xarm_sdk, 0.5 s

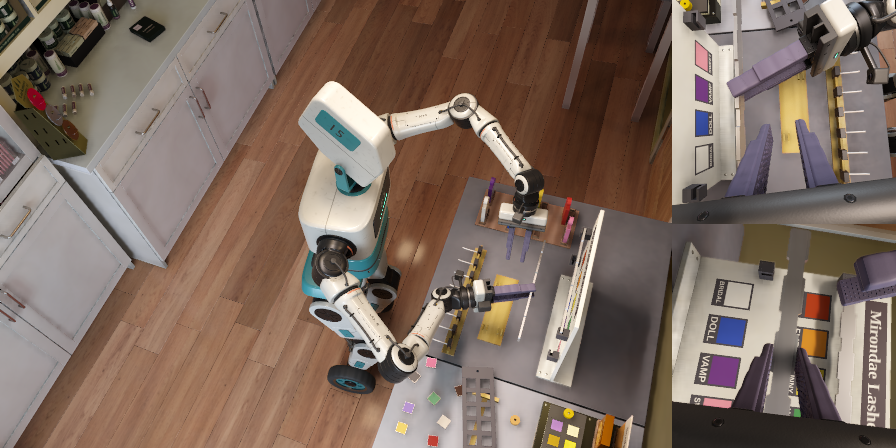R 597 -99 197, 95 30 0, 0 0 100, 27. L 541 -21 252, 0 -36 -93, -100 5 -2, 29. Base. Camera 462 -985 1897, -24 50 -83, 96 25 -13
right.set_servo_cartesian([596.7, -99.2, 197.1, 90.0, -0.3, 107.7])
right.set_gripper_position(181)
left.set_servo_cartesian([541.5, -21.0, 252.3, -179.1, -20.8, -93.3])
left.set_gripper_position(194)
base.move(0.0, 0.0, 0.0)

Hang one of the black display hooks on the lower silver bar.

right.set_servo_cartesian([686.1, -110.8, 186.1, 89.9, -0.3, 107.3])
right.set_gripper_position(121)
left.set_servo_cartesian([515.1, 6.1, 214.1, -175.8, -25.1, -75.8])
left.set_gripper_position(240)
